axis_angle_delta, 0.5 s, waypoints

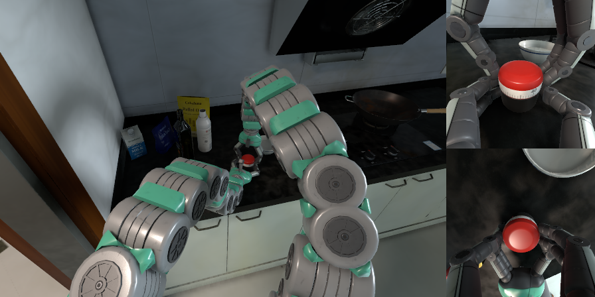R 646 -441 57, 0 1 -100, -70 -72 -1, 54, tips 0 -36 145, 12 35 146, -12 36 147. L 641 -439 24, 65 -70 -28, -73 -68 0, 55, tips 0 35 145, 12 -37 147, -12 -37 146. Camera 27 -35 750, 69 -32 -65, -42 -91 0

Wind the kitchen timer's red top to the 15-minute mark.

right rotation: 0.00 0.01 -1.00 34.7; gripper: 3.9; thumb: 0.0 2.1 -0.5; index: 0.0 -1.6 -0.3; middle: 0.0 -1.7 -0.3
left position: 0.0 0.0 0.0; rotation: 0.05 0.50 0.86 0.4; gripper: 4.0; thumb: 0.0 -2.0 -0.5; index: 0.0 1.7 -0.3; middle: 0.0 1.7 -0.3
